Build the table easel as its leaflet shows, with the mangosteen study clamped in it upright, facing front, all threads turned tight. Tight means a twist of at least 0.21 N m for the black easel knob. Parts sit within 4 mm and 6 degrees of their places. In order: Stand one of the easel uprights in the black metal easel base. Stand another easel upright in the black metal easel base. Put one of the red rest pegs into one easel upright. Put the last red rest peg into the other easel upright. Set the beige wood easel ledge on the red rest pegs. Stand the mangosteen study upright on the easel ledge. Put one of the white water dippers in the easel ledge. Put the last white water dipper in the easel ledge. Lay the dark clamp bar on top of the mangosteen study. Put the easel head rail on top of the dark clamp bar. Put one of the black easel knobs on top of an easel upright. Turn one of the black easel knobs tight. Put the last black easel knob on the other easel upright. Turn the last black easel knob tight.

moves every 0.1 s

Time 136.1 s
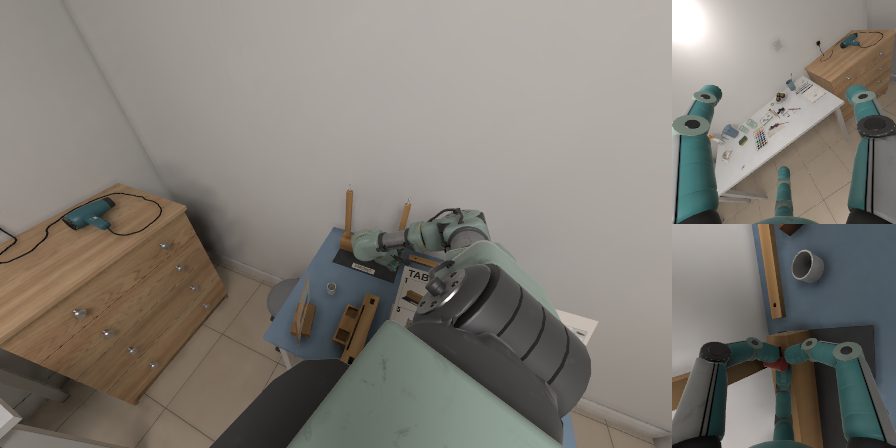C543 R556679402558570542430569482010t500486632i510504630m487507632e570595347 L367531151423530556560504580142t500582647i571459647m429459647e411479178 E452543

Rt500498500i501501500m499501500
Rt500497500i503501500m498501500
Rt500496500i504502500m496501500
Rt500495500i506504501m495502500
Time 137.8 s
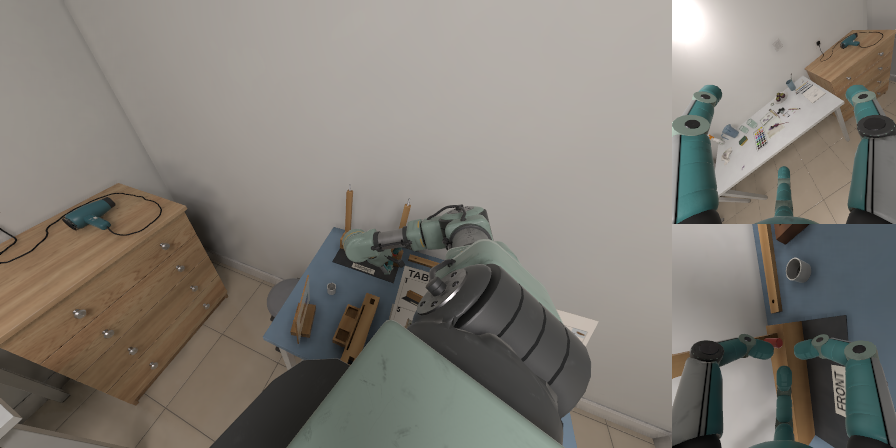C543 R549672395557570543429569482026t500479632i518510632m482511632e570593348 L367531151423530556560504580142t500582647i571459647m429459647e411479178 E452543

R500499498
hold
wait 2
R502497498498499499500t500499500i501501500m499500500
R504494497495498498500
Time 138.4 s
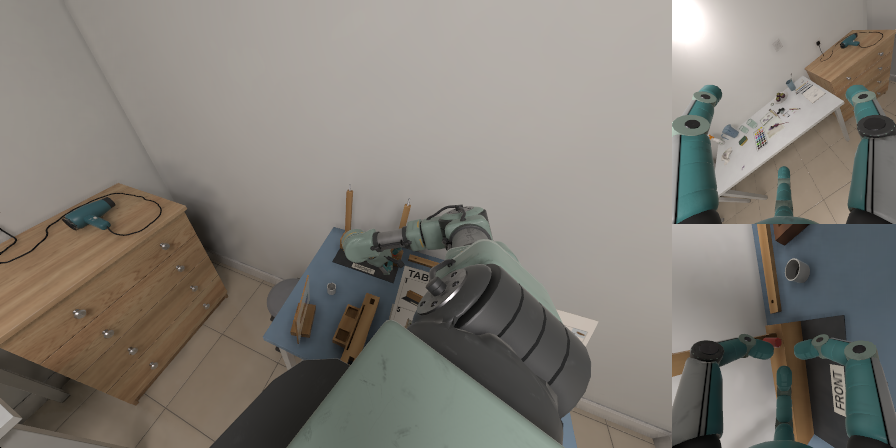C543 R549672395558570542430569482026t500479632i518511632m482511632e570593348 L367531151423530556560504580142t500582647i571459647m429459647e411479178 E452543

R507490495491497495500
R511487493487496494500
R515485490484495492500
R520484488481495492500
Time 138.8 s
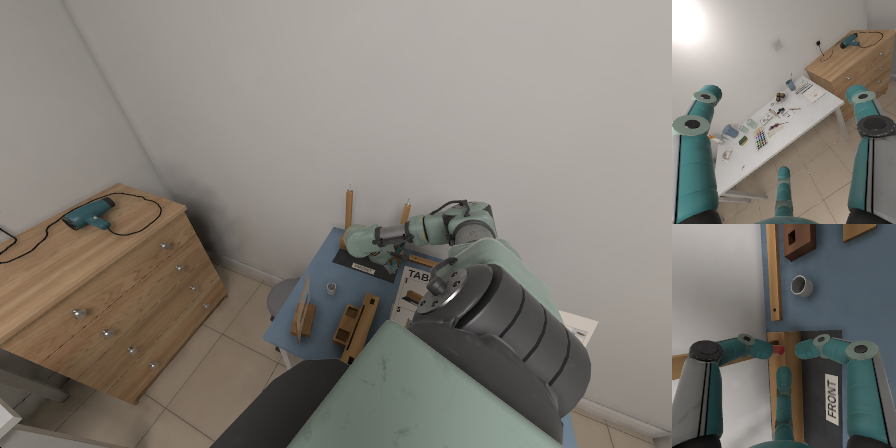C543 R552669393561571535435570470028t500478632i519511633m481511632e572590348 L367531151423530556560504580142t500582647i571459647m429459647e411479178 E452543

R523485485480495492500
R526486483479495492500
R529488481479494493500
R531489480479494494500
